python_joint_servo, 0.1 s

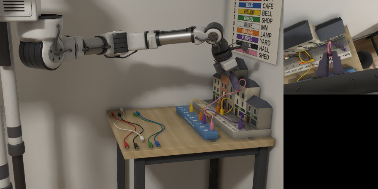R joints -50 87 82 78 -70 -74 -23, 934 129 193, 46 5 -88, -8 -99 -10, 11. Torso joints 678. Base. Camera 317 -1146 517, 19 95 -25, 98 -19 0
arm.servo_j([-0.873, 1.525, 1.428, 1.365, -1.225, -1.297, -0.400])
arm.gripper.move(0.011)
torso.move(0.678)
base.move(0.000, 0.000, 0.000)

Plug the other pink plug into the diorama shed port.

arm.servo_j([-0.959, 1.407, 1.493, 1.472, -1.059, -1.100, -0.576])
arm.gripper.move(0.000)
